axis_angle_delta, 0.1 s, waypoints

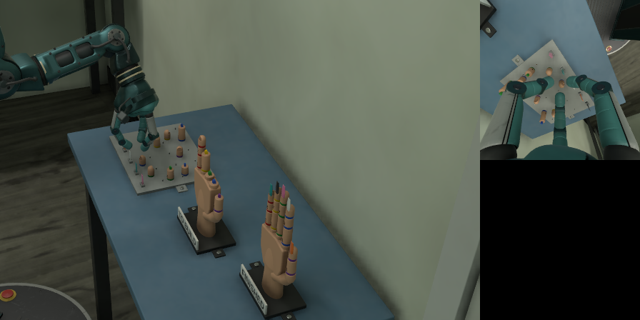R 342 198 102, 0 -1 -100, -90 44 -1, 25, tips 0 -20 152, 18 11 152, -18 10 152. Base. Camera 905 -1133 1088, -19 79 -58, 96 27 5

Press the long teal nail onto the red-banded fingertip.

position: -0.5 0.3 -2.3; rotation: 0.17 0.04 0.99 2.7; gripper: 2.5; thumb: 0.0 0.0 0.0; index: 0.0 0.0 0.0; middle: 0.0 0.0 0.0
base: 0.0 0.0 0.0
